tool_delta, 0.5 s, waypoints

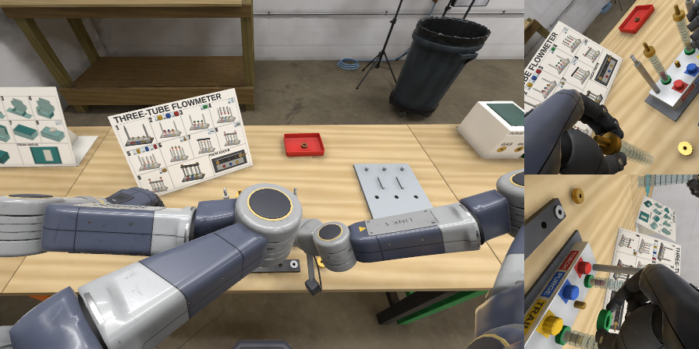R 30 567 329, 6 71 70, -100 0 8, 12, tips 15 28 124, 15 66 125, 6 45 65, -10 42 58, -22 41 53. L -237 464 257, 1 100 3, -34 4 -94, 13, tips 14 -31 124, 23 -59 125, 6 -58 125, -10 -43 56, -22 -42 51. Base. Head 0 49. Camera 699, 0 75 66, 100 0 0

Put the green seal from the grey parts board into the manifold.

R499539560493500493488t500510498i501489497m500500499r499500499l500500499 L501500500499500499487t502478493i499509497m500510495r501501500l500500500 B500500500
